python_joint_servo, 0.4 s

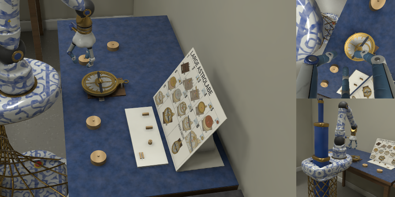R joints -33 2 -20 135 4 46 10, 332 75 185, -5 2 -100, 100 1 -5, 50, tips 0 -33 147, 29 17 147, -29 17 147. Torso joints 532. Base. Camera 265 -1357 1266, 18 72 -67, 98 -19 6
arm.servo_j([-0.573, 0.034, -0.341, 2.359, 0.067, 0.800, 0.177])
arm.gripper.move(0.050)
arm.move_thumb(0.000, -0.033, 0.147)
arm.move_index(0.029, 0.017, 0.147)
arm.move_middle(-0.029, 0.017, 0.147)
torso.move(0.532)
base.move(0.000, 0.000, 0.000)

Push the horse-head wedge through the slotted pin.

arm.servo_j([-0.575, 0.020, -0.338, 2.363, 0.060, 0.817, 0.187])
arm.gripper.move(0.051)
arm.move_thumb(0.000, -0.032, 0.147)
